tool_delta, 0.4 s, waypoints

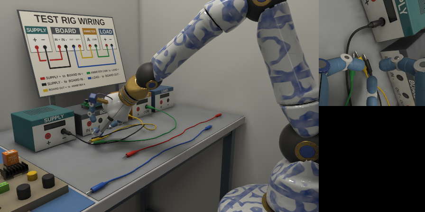R -198 267 791, -68 67 30, 5 -36 93, 26, tips 0 -21 132, 18 11 133, -18 11 133. Base. Camera 323, 0 25 97, 100 0 0

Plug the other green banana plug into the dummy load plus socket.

R453526463533511468501t500499500i500500500m500500500 B500500500
